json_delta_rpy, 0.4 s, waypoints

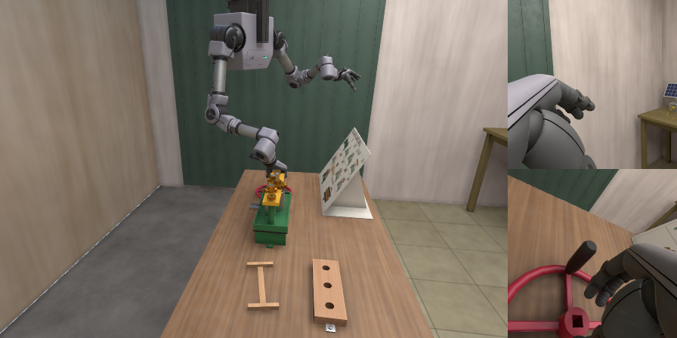R 334 -250 852, 0 0 -100, 7 100 0, 43, tips 15 18 124, 23 75 125, 5 76 125, -11 40 66, -27 38 59. L 448 496 1250, 60 47 -65, 13 -86 -50, 96, tips 15 12 123, 26 -105 124, 5 -106 125, -16 -106 122, -40 -102 103. Base. Camera 985 -1386 1429, -52 77 -36, 83 56 0

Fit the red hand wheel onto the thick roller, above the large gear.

{"right": {"position": {"x": -0.4, "y": 0.2, "z": -25.2}, "rotation": {"roll": -0.1, "pitch": -0.1, "yaw": 0.0}, "grip": 0.31, "thumb": {"thumb_x": 0.0, "thumb_y": 7.3, "thumb_z": 0.0}, "index": {"index_x": -0.1, "index_y": -5.5, "index_z": 0.0}, "middle": {"middle_x": 0.0, "middle_y": -6.8, "middle_z": 0.0}, "ring": {"ring_x": -0.3, "ring_y": 0.5, "ring_z": -0.4}, "little": {"little_x": -0.3, "little_y": 0.1, "little_z": -0.6}}, "left": {"position": {"x": -0.1, "y": -0.1, "z": -0.1}}, "base": {"forward": 0.0, "left": -0.1, "turn_left": 0.0}}
